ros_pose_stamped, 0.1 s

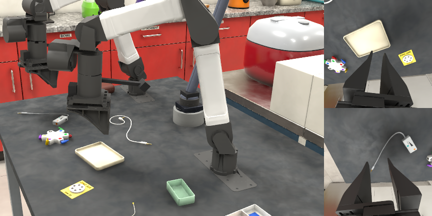R 381 -232 954, 5 0 -100, -21 98 -1, 38. L 323 158 951, 5 -5 -100, 36 93 -2, 22. Camera 598 1056 1392, -40 -83 -38, -91 42 2
right_pose: {position: {x: 0.3814, y: -0.2323, z: 0.9539}, orientation: {x: -0.107, y: 0.994, z: -0.004, w: 0.025}}
right_gripper: {position: 0.0380}
left_pose: {position: {x: 0.3234, y: 0.1577, z: 0.9511}, orientation: {x: 0.183, y: 0.982, z: -0.018, w: 0.031}}
left_gripper: {position: 0.0220}

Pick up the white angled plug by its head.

right_pose: {position: {x: 0.3769, y: -0.2127, z: 0.9491}, orientation: {x: -0.146, y: 0.989, z: 0.000, w: 0.039}}
left_pose: {position: {x: 0.2979, y: 0.1102, z: 0.9485}, orientation: {x: 0.237, y: 0.970, z: -0.027, w: 0.043}}
